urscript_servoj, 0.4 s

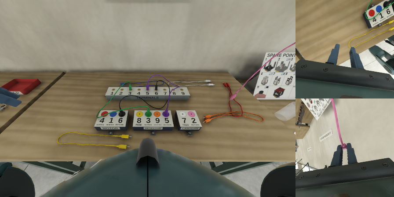R joints 158 37 -114 49 76 -90 -148, 487 -487 648, 69 -54 -48, 62 78 2, 14. L joints 129 100 -98 118 106 -102 -18, 322 419 211, 25 -22 -94, -66 -75 0, 30. Torso joints 353. Base. Head 0 46. Camera 110 0 432, 70 0 -72, 0 -100 0
servoj([2.7539, 0.6468, -1.9876, 0.8487, 1.3266, -1.5711, -2.5887]) # right
rq_move(224) # right
servoj([2.2514, 1.7514, -1.7018, 2.0618, 1.8538, -1.7835, -0.3174]) # left
rq_move(187) # left
set_torso([0.353])
set_base([0.000, 0.000, 0.0000])
set_head([-0.0001, 0.7980])

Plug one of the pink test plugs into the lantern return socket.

rq_move(255) # right
set_base([0.000, 0.000, 0.0001])
set_head([0.0022, 0.7969])
